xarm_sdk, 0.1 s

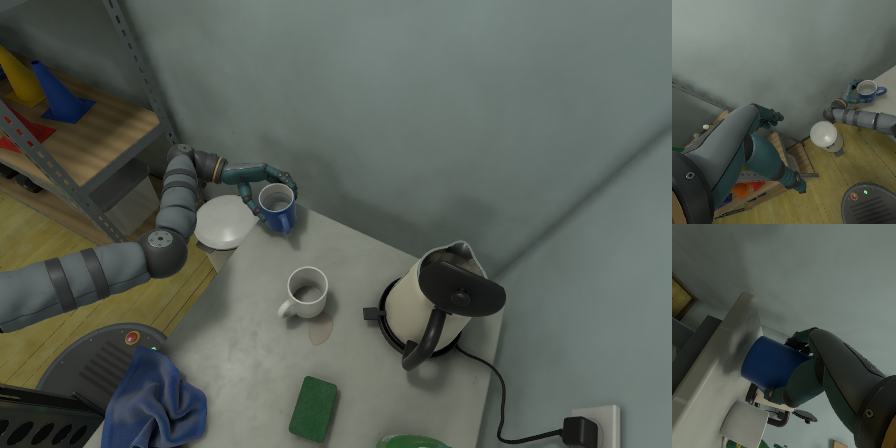R 540 -358 77, -30 -87 -38, 95 -32 -1, 70, tips 20 7 125, 21 92 125, 4 92 125, -12 91 121, -28 90 109. L 318 -64 501, 0 0 -100, -100 0 0, 96, tips 15 12 123, 21 -106 124, 4 -106 125, -13 -107 122, -28 -104 102. Camera 174 -644 707, 51 19 -84, 44 -89 7
right.set_servo_cartesian([539.8, -358.0, 76.6, -179.1, 67.7, 72.0])
right.set_gripper_position(616)
right.move_thumb(19.6, 7.1, 124.8)
right.move_index(20.5, 91.6, 125.4)
right.move_middle(3.7, 91.8, 125.1)
right.move_ring(-12.5, 91.0, 121.5)
right.move_little(-27.8, 89.5, 108.7)
left.set_servo_cartesian([318.4, -64.1, 501.2, 179.8, 0.2, -90.1])
left.set_gripper_position(850)
left.move_thumb(15.0, 12.0, 123.1)
left.move_index(21.1, -105.6, 124.2)
left.move_middle(4.0, -106.2, 125.3)
left.move_ring(-12.5, -106.9, 121.5)
left.move_little(-28.2, -104.4, 102.2)

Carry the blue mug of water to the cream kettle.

right.set_servo_cartesian([539.2, -368.9, 114.7, -180.2, 67.7, 72.9])
right.set_gripper_position(487)
right.move_thumb(16.5, 54.1, 112.8)
right.move_index(20.0, 65.3, 123.6)
right.move_middle(4.0, 76.5, 123.3)
right.move_ring(-12.5, 83.0, 121.5)
right.move_little(-27.3, 86.9, 109.4)
left.set_servo_cartesian([317.8, -63.7, 501.4, 180.0, 0.1, -90.1])
